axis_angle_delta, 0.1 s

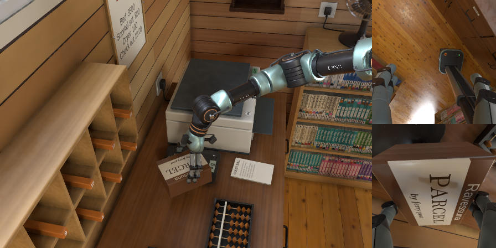R 467 -598 122, 35 -4 -93, 13 99 1, 114, tips 0 -67 146, 12 65 147, -12 64 147. L 314 324 463, 0 0 -100, 0 -100 0, 126, tips 0 75 145, 12 -74 147, -12 -74 147. Camera 886 135 1026, -39 -66 -65, -85 53 -3

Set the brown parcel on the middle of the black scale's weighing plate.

right position: -1.3 -2.1 0.0; rotation: -0.10 -0.01 -1.00 9.5; gripper: 9.9; thumb: 0.0 3.3 0.3; index: 0.0 -2.6 0.3; middle: 0.0 -2.9 0.2
left position: 0.0 0.1 0.0; rotation: -0.63 -0.78 0.02 0.1
